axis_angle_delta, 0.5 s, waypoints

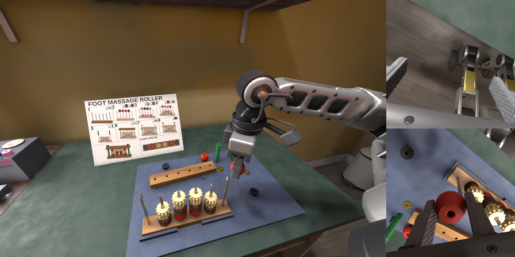R 299 -276 938, 0 0 -100, -57 82 0, 38. L 289 281 1016, 0 0 -100, 0 -100 0, 110. Base. Camera 119 -43 1218, 76 -41 -51, -48 -88 0

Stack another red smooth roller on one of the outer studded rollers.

right position: 2.1 6.7 -1.8; rotation: 0.98 -0.07 -0.19 0.3; gripper: 3.0
left position: 0.0 0.0 0.0; rotation: -0.99 0.15 -0.06 0.1
base: 0.0 0.0 0.0
